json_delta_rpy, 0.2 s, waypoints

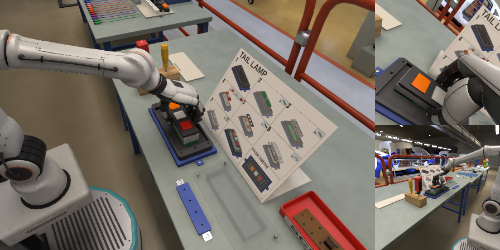R 566 -130 918, 0 -1 -100, 99 -13 0, 53, tips 21 29 177, 30 103 178, 5 103 178, -18 102 172, -39 101 155. Base. Camera 230 -675 1533, 39 58 -72, 83 -56 0

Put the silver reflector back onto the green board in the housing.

{"arm": {"position": {"x": -0.5, "y": -0.6, "z": -8.5}, "rotation": {"roll": -0.1, "pitch": -0.1, "yaw": 0.0}, "grip": 0.28, "thumb": {"thumb_x": -0.2, "thumb_y": 20.1, "thumb_z": -4.0}, "index": {"index_x": -0.2, "index_y": -10.7, "index_z": -1.9}, "middle": {"middle_x": 0.2, "middle_y": -5.6, "middle_z": -1.3}, "ring": {"ring_x": 0.2, "ring_y": -2.4, "ring_z": 0.1}, "little": {"little_x": 0.0, "little_y": -0.6, "little_z": 0.0}}, "base": {"forward": 0.0, "left": -0.1, "turn_left": 0.0}}
